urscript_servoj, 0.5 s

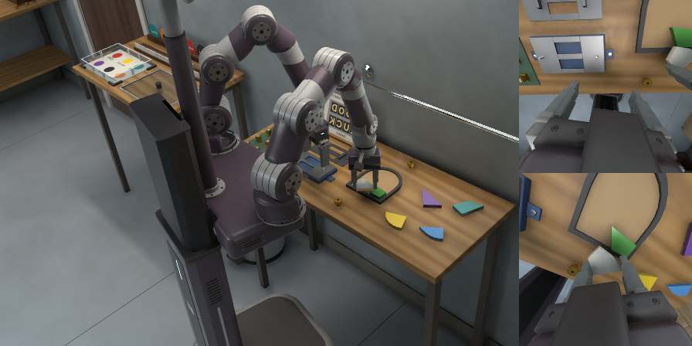R joints -19 36 20 102 0 21 -34, 416 -68 66, -1 0 -100, 80 -60 0, 52. L joints -20 13 30 116 0 21 21, 340 86 125, 0 0 -100, 0 -100 0, 94. Torso joints 681. Base. Camera -429 -1226 1226, 32 73 -60, 87 -48 -13
servoj([-0.3284, 0.6366, 0.3511, 1.7858, -0.0055, 0.3723, -0.5944]) # right
rq_move(114) # right
servoj([-0.3555, 0.2295, 0.5250, 2.0302, -0.0070, 0.3589, 0.3649]) # left
rq_move(1) # left
set_torso([0.681])
set_base([0.000, 0.000, 0.0000])

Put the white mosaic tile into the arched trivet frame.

servoj([-0.3758, 0.7511, 0.2851, 1.6019, -0.0110, 0.5038, -1.4123]) # right
rq_move(141) # right
rq_move(0) # left
set_base([0.000, 0.000, -0.0002])
